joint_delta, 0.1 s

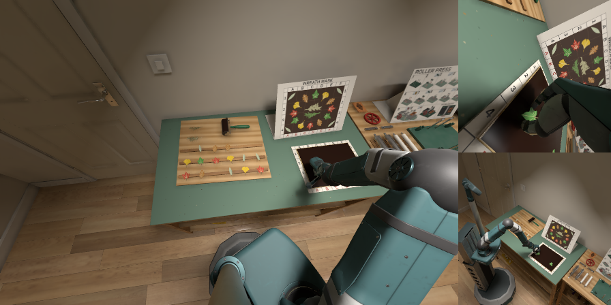R joints -32 44 117 -20 -42, 522 274 31, 36 -26 -90, 43 90 -9, 18, tips 15 23 124, 15 68 125, 7 44 72. Torso joints 653. Base. Head 58 60. Camera -24 230 788, 27 42 -87, 85 -53 0

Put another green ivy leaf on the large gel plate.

R500502499499500502t500498500i500502500m500500500 B500500500 E500500
